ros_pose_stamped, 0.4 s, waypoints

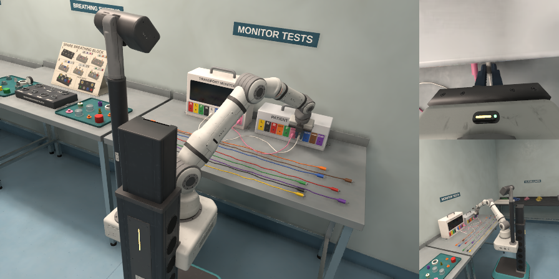R 694 -329 879, 41 -1 -91, -3 -100 -1, 11. Base. Camera -748 -417 1557, 82 32 -47, 40 -91 7
pose: {position: {x: 0.6943, y: -0.3285, z: 0.8793}, orientation: {x: 0.978, y: -0.016, z: 0.209, w: 0.000}}
gripper: {position: 0.0109}
base: {forward: 0.0000, left: 0.0000, turn_left: 0.000}

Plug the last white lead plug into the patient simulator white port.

pose: {position: {x: 0.6935, y: -0.3286, z: 0.8792}, orientation: {x: 0.977, y: -0.016, z: 0.212, w: 0.001}}
gripper: {position: 0.0249}
base: {forward: 0.0002, left: 0.0000, turn_left: 0.000}
